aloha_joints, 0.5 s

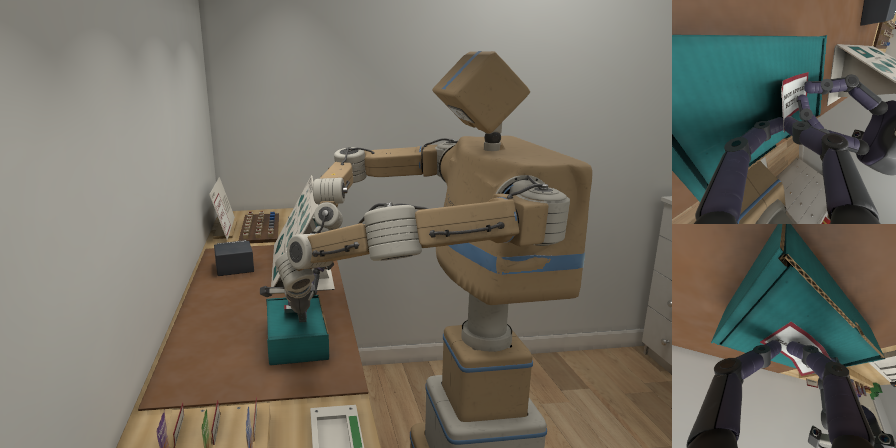R joints 88 21 -98 95 -51 -20 25, 492 -52 88, 42 38 -83, -67 74 0, 5, tips 0 -11 145, 0 11 146. L joints 93 14 -116 68 -26 35 -110, 474 8 96, -6 -69 -72, -1 -72 69, 0, tips 0 6 145, 0 -5 145. Torso joints 557. Base. Camera 489 1210 693, -8 -95 -30, -100 9 -3
[1.622, 0.252, -2.022, 1.187, -0.461, 0.612, -1.916, 0.00, 0.000, 0.006, 0.145, 0.000, -0.005, 0.145, 1.536, 0.365, -1.702, 1.662, -0.893, -0.358, 0.445, 0.04, 0.000, -0.011, 0.145, 0.000, 0.011, 0.146, 0.557, 0.000, 0.000, 0.000]

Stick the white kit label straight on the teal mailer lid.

[1.623, 0.254, -2.022, 1.190, -0.461, 0.612, -1.916, 0.00, 0.000, 0.003, 0.143, 0.000, 0.000, 0.143, 1.529, 0.362, -1.707, 1.654, -0.889, -0.356, 0.438, 0.00, 0.000, -0.009, 0.145, 0.000, 0.006, 0.144, 0.557, 0.000, 0.000, 0.000]
